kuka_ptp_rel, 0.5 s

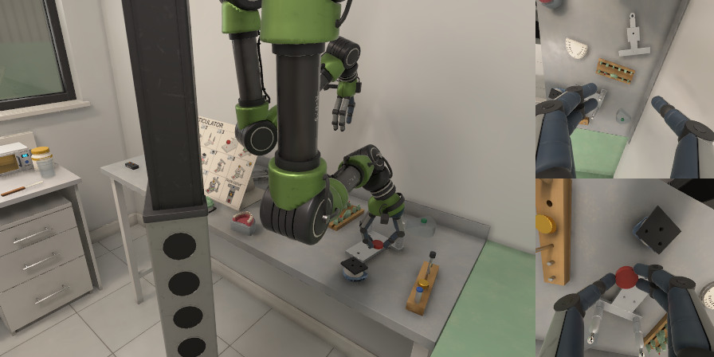R joints -42 -5 97 -37 -80 -107, 397 -14 90, -3 1 -100, -88 47 3, 24, tips 0 -20 145, 12 20 147, -12 22 146. L joints 9 -1 136 -23 -99 -155, 427 319 332, 0 1 -100, 71 71 0, 74, tips 0 46 146, 12 -45 147, -12 -45 147. Torso joints 826. Base. Camera -89 -716 639, 22 88 -41, 97 -24 0

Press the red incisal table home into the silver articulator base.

R: PTP_REL {A1 -5.24, A2 3.10, A3 -9.25, A4 -0.91, A5 5.29, A6 3.41}
R: GRIP(9.3)
L: GRIP(73.6)
